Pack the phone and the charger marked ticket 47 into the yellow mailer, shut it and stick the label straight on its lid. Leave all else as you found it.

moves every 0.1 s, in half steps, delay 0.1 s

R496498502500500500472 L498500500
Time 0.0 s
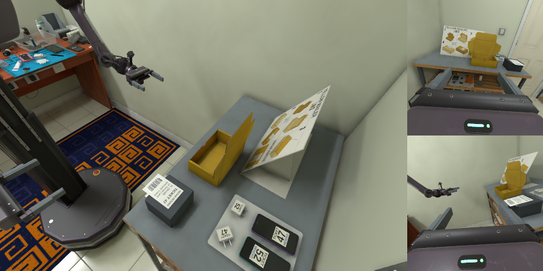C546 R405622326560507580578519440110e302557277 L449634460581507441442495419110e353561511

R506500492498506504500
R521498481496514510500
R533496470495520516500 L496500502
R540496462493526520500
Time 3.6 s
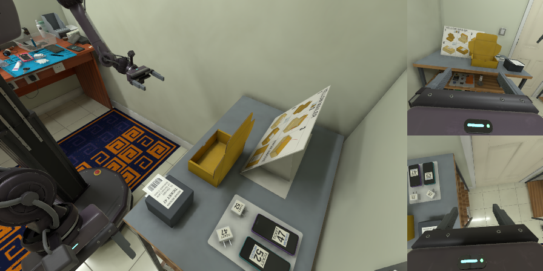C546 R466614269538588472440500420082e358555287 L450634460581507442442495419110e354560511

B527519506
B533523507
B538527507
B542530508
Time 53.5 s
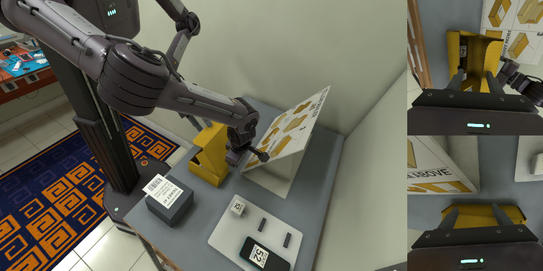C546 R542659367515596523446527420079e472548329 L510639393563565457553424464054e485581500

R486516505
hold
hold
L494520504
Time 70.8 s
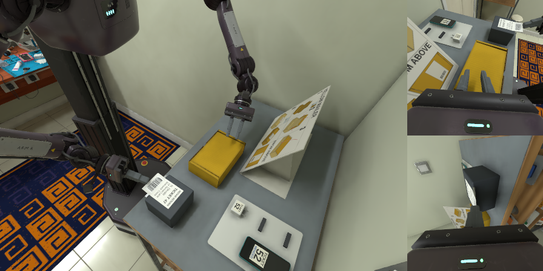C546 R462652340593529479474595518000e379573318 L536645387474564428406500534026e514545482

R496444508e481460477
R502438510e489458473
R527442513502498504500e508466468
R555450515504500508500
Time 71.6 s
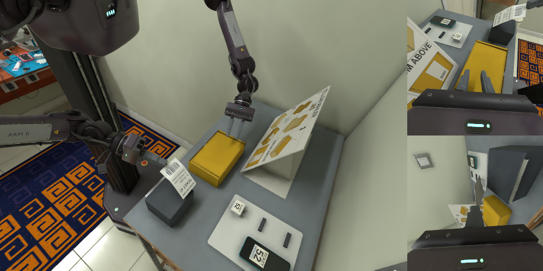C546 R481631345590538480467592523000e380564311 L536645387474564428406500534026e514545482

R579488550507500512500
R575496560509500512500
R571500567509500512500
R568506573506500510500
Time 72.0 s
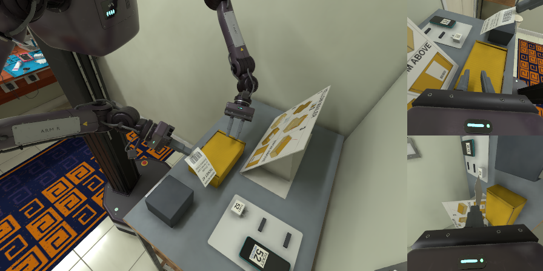C546 R499629355587547482459587528000e386575316 L536645387474564428406500534026e514545483

R560510579506500510500e559556551
R552512584506500510500e561550553
R546514580506500510500
R538514574506500508500
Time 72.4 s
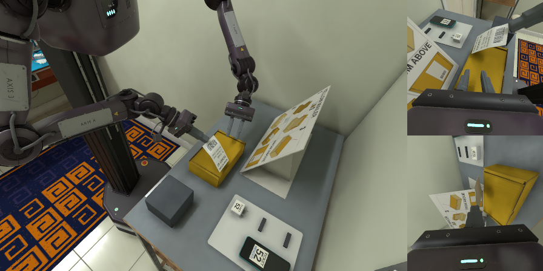C546 R512632372583554484453582532000e397589330 L536645387474564428406500534026e514545482

R529510559504500506500
R518506541
R507504522
hold
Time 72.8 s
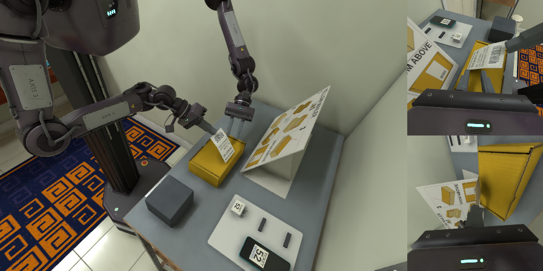C546 R518634382581557485450579534000e405595341 L536645387474564428406500534026e514545482

hold
hold
hold
hold
R498498508
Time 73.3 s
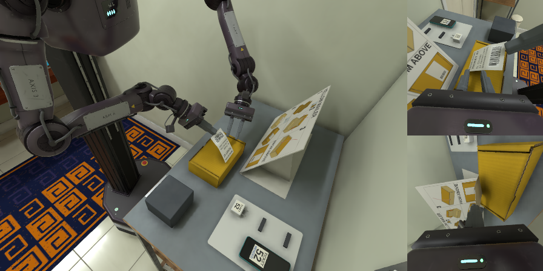C546 R518634382581557486450579535000e406595341 L536645387474564428406500534026e514545482

hold
R496500506500500500500
hold
R498500504
hold
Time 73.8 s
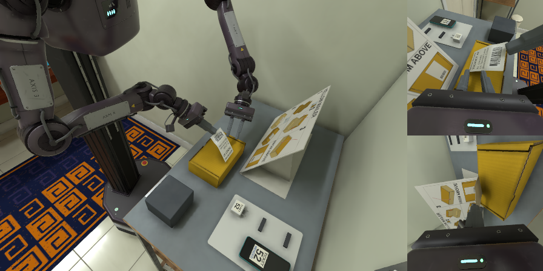C546 R518634383580558486450579535000e406595342 L536645387474564428406500534026e514545482

R496502504502502498500
R492508504508504496500
R488514505510506496500
R486518505510506494500
R484524507510506494500
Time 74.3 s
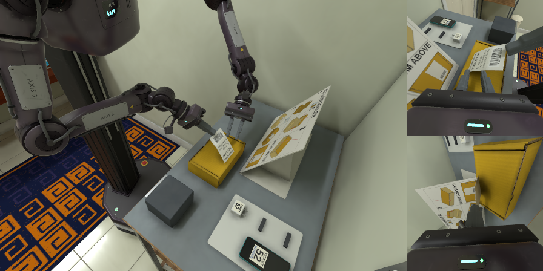C546 R517635382581556486452578540000e404595342 L536645387474564428406500534026e514545482

R480532509508504496500
R481538513504502496500 L496504494500500500486
R483540513502502498500 L489508477
R488538509 L484512461
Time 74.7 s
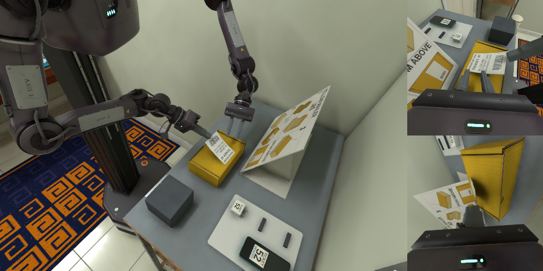C546 R514642384583554486457578546000e401595343 L536646386474564428406500534026e514545482

R492532506 L484512455
R494522504 L484512459500500498500
L486510467
R498502504 L489508481
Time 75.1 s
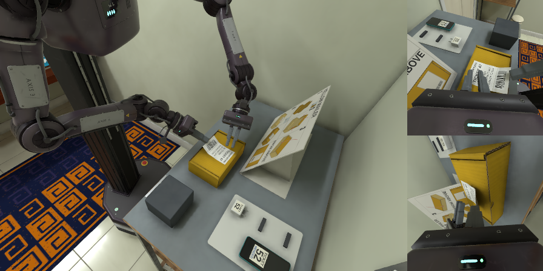C546 R512649384583554486457578546000e400596345 L533648376474564428406500534012e513549474

L494502494
hold
hold
L496500504
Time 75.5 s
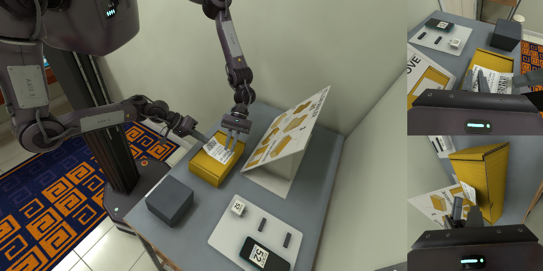C546 R512649384583554486457578546000e400596345 L532649373474564428406500534012e513550472

hold
hold
hold
hold
R498504502 L492518500
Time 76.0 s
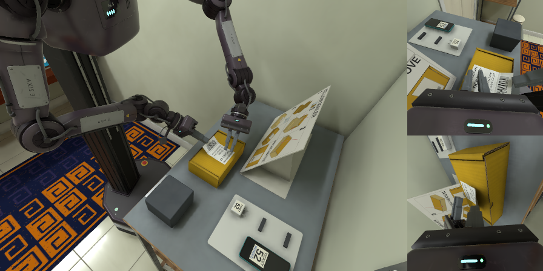C546 R512649384583554486457578546000e400596345 L532649373474564428406500534012e513550472

R498506502 L488536495
L490538496
L494526500500500500500
L496514504
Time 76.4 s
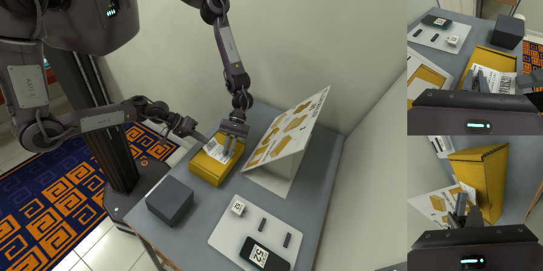C546 R512650384583554486457578546000e400596345 L531655372474564428406500534012e511555469

R498502504 L494510510
L491496512
L487480515
L473476521
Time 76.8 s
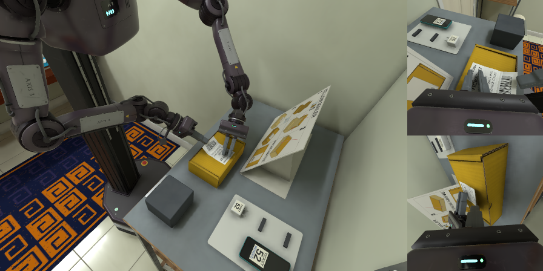C546 R512650384583554486457578546000e400596345 L530655372474564428406500534012e511555469

L456488532
L465508528
L483522513
L494526504
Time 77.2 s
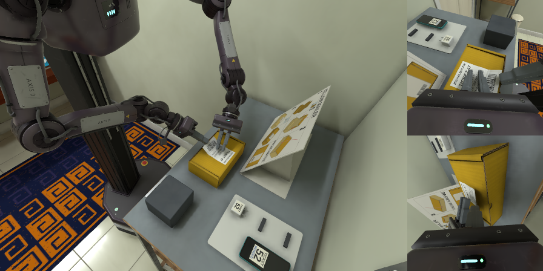C546 R512650384583554486457578546000e400596345 L524653377474564428406500534012e512551476

R500502502500500500513 L498520502
L498514504
L494514508
hold
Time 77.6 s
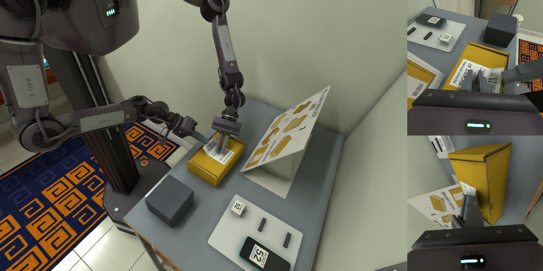C546 R512650384583554486457578546000e400596345 L524656376474563427406501534012e511554475

hold
R500500504
hold
hold
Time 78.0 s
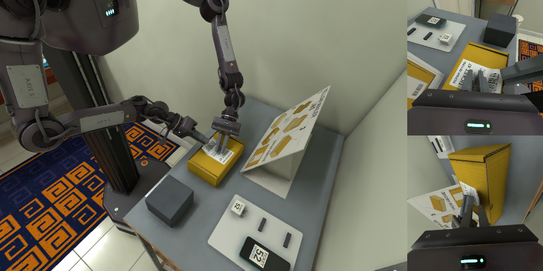C546 R512650384583554486457578546013e400596345 L524656376474563427406501534012e511554475

hold
hold
R496498502
R482488505
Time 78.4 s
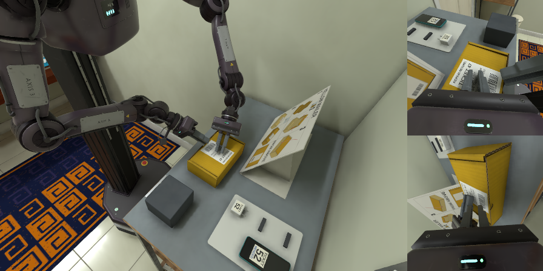C546 R512650384583554486457578546013e400596345 L524656376474563427406501534012e511554475

R464476506500500500537
R454462496498498500500
R449450478496498502500 L494510510
R450448454492496504500 L491492510
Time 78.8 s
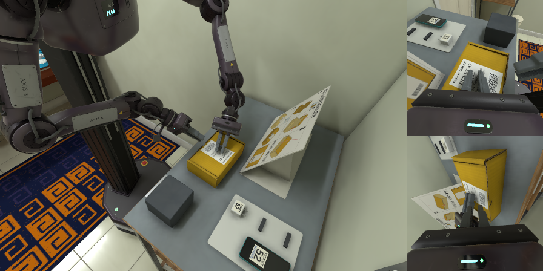C546 R506644384583554487457578546014e395594342 L524656376474563427406501534012e511554475

R453450434490494504500e474446409 L485474515
R456452428490494504500 L467472524
R459458436490494504500 L450486537e499496530
R466468456492496502500 L459508530e493518512
